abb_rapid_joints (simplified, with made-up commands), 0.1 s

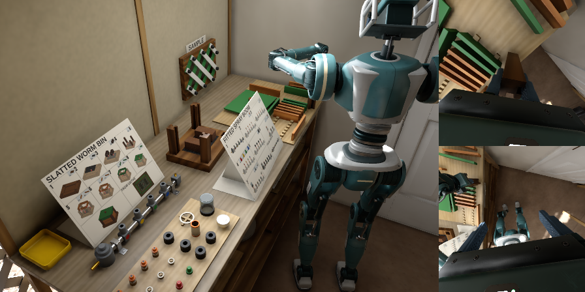R joints 143 25 -112 88 -43 97 -123, 404 -103 1332, 0 0 -100, 0 -100 0, 110. L joints 80 28 -87 82 -98 87 61, 521 126 991, 0 0 -100, 12 -99 0, 36. Torso joints 488. Base. Camera -1196 510 1835, 80 7 -59, 7 -100 -1
T_ROB_R: MoveAbsJ [143.3,24.8,-111.7,87.9,-43.2,96.8,-123.5], v10, fine, tool0;
T_ROB_R: g_MoveTo 110.0;
T_ROB_L: MoveAbsJ [80.3,27.8,-87.1,81.8,-98.1,87.3,60.7], v10, fine, tool0;
T_ROB_L: g_MoveTo 35.9;
Set_torso [488.1];
Set_base [0.0,0.0,0.0];

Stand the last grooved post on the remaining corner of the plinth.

T_ROB_L: MoveAbsJ [80.3,27.8,-87.1,81.9,-98.2,87.3,60.7], v10, fine, tool0;
T_ROB_L: g_MoveTo 0.3;
Set_base [0.2,0.0,0.0];
